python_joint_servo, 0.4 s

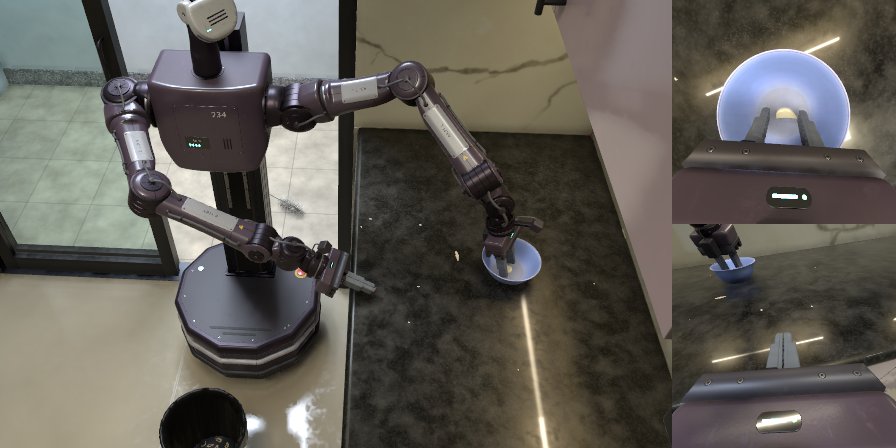R joints 78 -20 -110 61 0 -4 -91, 443 424 869, 18 92 -34, 98 -20 0, 0. L joints -9 114 -30 69 -47 21 -37, 355 770 869, 14 27 -95, 88 -47 -1, 40. Torso joints 625. Camera 1419 399 2140, -68 -4 -73, -6 100 0
right.servo_j([1.365, -0.345, -1.925, 1.056, 0.004, -0.065, -1.583])
right.gripper.move(0.000)
left.servo_j([-0.153, 1.989, -0.519, 1.213, -0.823, 0.372, -0.652])
left.gripper.move(0.040)
torso.move(0.625)

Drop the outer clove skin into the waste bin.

right.servo_j([1.363, -0.352, -1.930, 1.045, -0.002, -0.053, -1.585])
right.gripper.move(0.030)
left.servo_j([-0.109, 2.016, -0.547, 1.234, -0.839, 0.385, -0.652])
